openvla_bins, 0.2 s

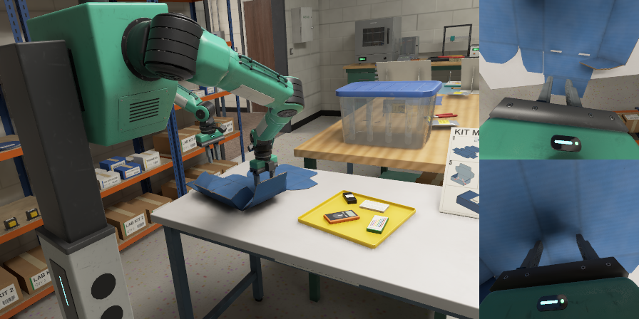R 105 108 1478, 10 94 32, 77 -27 58, 69. L -107 -4 1549, 16 91 37, -80 34 -49, 26. Base. Camera 590, -9 -94 -31

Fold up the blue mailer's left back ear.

128 128 128 128 128 128 163 141 119 162 137 131 147 60 128 128 128
